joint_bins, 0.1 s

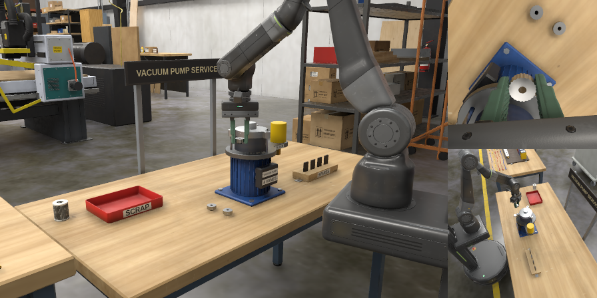R joints -1 31 96 0 53 -118, 497 -55 225, 0 0 -100, 86 50 -1, 28. Torso joints 474. Base. Camera -97 1036 514, 50 -83 -25, -86 -51 0

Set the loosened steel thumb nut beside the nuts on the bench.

122 132 137 128 114 170 43 128 128 128 128
